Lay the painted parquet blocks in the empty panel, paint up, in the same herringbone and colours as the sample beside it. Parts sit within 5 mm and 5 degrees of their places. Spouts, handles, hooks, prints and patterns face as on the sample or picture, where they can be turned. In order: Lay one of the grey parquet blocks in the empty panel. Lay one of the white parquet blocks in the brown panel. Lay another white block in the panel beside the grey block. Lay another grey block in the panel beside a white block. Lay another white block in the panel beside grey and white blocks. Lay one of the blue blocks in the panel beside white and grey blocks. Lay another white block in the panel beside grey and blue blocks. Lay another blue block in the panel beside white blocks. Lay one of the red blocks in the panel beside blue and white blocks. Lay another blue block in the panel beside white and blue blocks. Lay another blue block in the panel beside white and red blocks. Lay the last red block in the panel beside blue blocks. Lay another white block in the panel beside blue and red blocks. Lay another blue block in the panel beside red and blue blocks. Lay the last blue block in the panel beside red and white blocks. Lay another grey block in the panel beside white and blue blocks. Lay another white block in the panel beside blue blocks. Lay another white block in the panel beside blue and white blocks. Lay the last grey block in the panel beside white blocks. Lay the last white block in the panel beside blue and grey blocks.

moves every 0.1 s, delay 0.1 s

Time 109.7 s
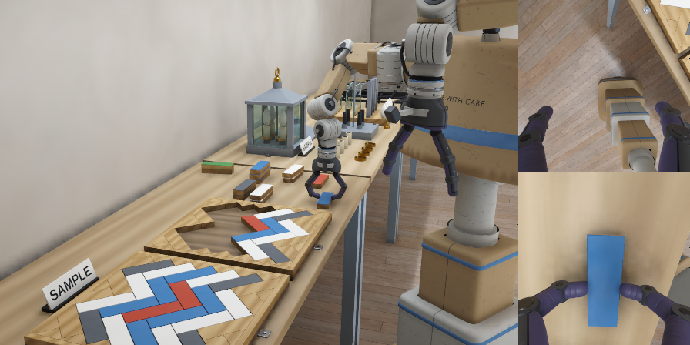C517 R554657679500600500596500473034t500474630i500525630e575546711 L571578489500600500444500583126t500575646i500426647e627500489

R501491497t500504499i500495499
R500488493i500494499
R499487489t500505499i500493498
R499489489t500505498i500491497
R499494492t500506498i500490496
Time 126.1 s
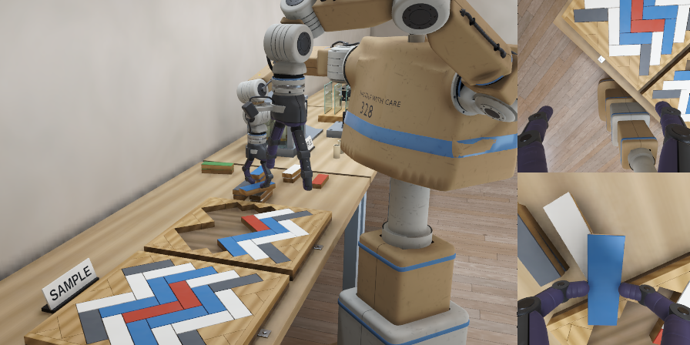C517 R499644672500600501561501421032t500475630i500524631e526547709 L513578500500600500458500591126t500575646i500426647e568500491

R501499452499511500500e460497466
R500499456500510500500e464498465
R500502463500509500500e471502468
R501505472499507500500e480503474
R501506484499504500500
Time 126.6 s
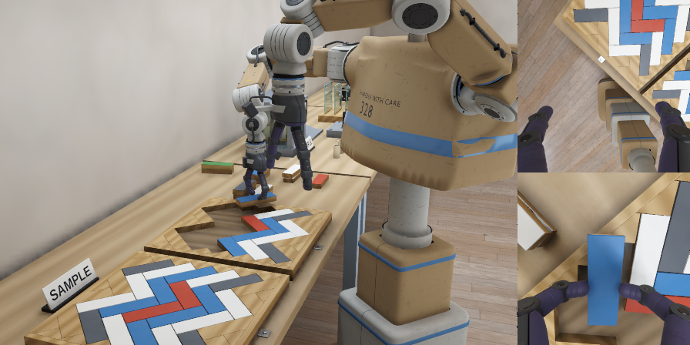C517 R497645647500600501545501410032t500475630i500524631e505547691 L513578500500600500458500591126t500575646i500426647e568500491

R501506493
hold
hold
hold
hold
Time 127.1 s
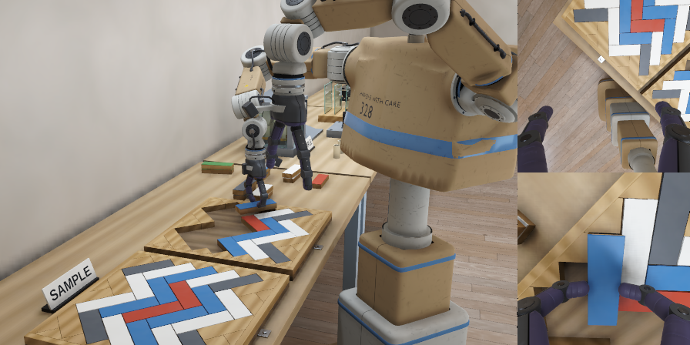C517 R497648643500600500541500409032t500475630i500524631e502548687 L513578500500600500458500591126t500575646i500426647e568500491

R501499500
R501501500
R501502500
R501503500
R501503500
R502503500
